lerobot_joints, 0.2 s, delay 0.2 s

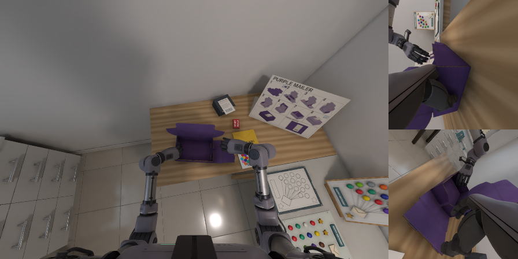R joints -9 11 116 46 -81 -90, 403 -213 95, 41 0 -91, 1 100 0, 64, tips 14 7 124, 24 86 125, 5 87 125, -14 87 121, -36 86 110. L joints -14 -5 105 45 -62 -128, 410 120 27, 71 -8 -70, 13 99 1, 3, tips 15 -46 122, 22 -65 124, 5 -65 124, -12 -64 121, -31 -63 109. Torso joints 569. Base. Head 0 69. Camera 217 0 856, 36 0 -93, 0 -100 0
{"right_j1.pos": -9.2, "right_j2.pos": 10.8, "right_j3.pos": 116.3, "right_j4.pos": 46.2, "right_j5.pos": -80.8, "right_j6.pos": -90.4, "right_grip.pos": 67, "right_thumb_x.pos": 14.5, "right_thumb_y.pos": 7.0, "right_thumb_z.pos": 124.2, "right_index_x.pos": 24.1, "right_index_y.pos": 86.1, "right_index_z.pos": 125.5, "right_middle_x.pos": 5.0, "right_middle_y.pos": 86.6, "right_middle_z.pos": 125.2, "right_ring_x.pos": -14.4, "right_ring_y.pos": 86.8, "right_ring_z.pos": 121.5, "right_little_x.pos": -36.3, "right_little_y.pos": 86.4, "right_little_z.pos": 109.8, "left_j1.pos": -14.1, "left_j2.pos": -5.1, "left_j3.pos": 104.6, "left_j4.pos": 44.6, "left_j5.pos": -62.2, "left_j6.pos": -127.6, "left_grip.pos": 3, "left_thumb_x.pos": 15.1, "left_thumb_y.pos": -46.4, "left_thumb_z.pos": 121.9, "left_index_x.pos": 22.1, "left_index_y.pos": -64.9, "left_index_z.pos": 124.4, "left_middle_x.pos": 5.0, "left_middle_y.pos": -64.5, "left_middle_z.pos": 124.2, "left_ring_x.pos": -12.3, "left_ring_y.pos": -63.7, "left_ring_z.pos": 121.5, "left_little_x.pos": -31.5, "left_little_y.pos": -63.2, "left_little_z.pos": 109.4, "t1.pos": 568.7, "forward.pos": 0.0, "left.pos": 0.0, "turn_left.pos": 0.0, "pan.pos": 0.1, "tilt.pos": 68.8}

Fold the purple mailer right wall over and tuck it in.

{"right_j1.pos": -3.3, "right_j2.pos": 21.0, "right_j3.pos": 111.2, "right_j4.pos": 57.4, "right_j5.pos": -91.5, "right_j6.pos": -77.6, "right_grip.pos": 68, "right_thumb_x.pos": 14.5, "right_thumb_y.pos": 6.5, "right_thumb_z.pos": 124.1, "right_index_x.pos": 24.2, "right_index_y.pos": 86.4, "right_index_z.pos": 125.5, "right_middle_x.pos": 5.0, "right_middle_y.pos": 86.9, "right_middle_z.pos": 125.2, "right_ring_x.pos": -14.3, "right_ring_y.pos": 87.2, "right_ring_z.pos": 121.5, "right_little_x.pos": -36.4, "right_little_y.pos": 86.3, "right_little_z.pos": 109.8, "left_j1.pos": -15.2, "left_j2.pos": -4.6, "left_j3.pos": 103.3, "left_j4.pos": 47.0, "left_j5.pos": -59.5, "left_j6.pos": -132.0, "left_grip.pos": 0, "left_thumb_x.pos": 21.1, "left_thumb_y.pos": -79.3, "left_thumb_z.pos": 100.7, "left_index_x.pos": 21.1, "left_index_y.pos": -47.0, "left_index_z.pos": 118.1, "left_middle_x.pos": 5.0, "left_middle_y.pos": -55.5, "left_middle_z.pos": 120.9, "left_ring_x.pos": -12.3, "left_ring_y.pos": -58.1, "left_ring_z.pos": 119.6, "left_little_x.pos": -31.7, "left_little_y.pos": -62.3, "left_little_z.pos": 109.1, "t1.pos": 567.9, "forward.pos": 0.0, "left.pos": -0.1, "turn_left.pos": 0.0, "pan.pos": 0.0, "tilt.pos": 68.8}
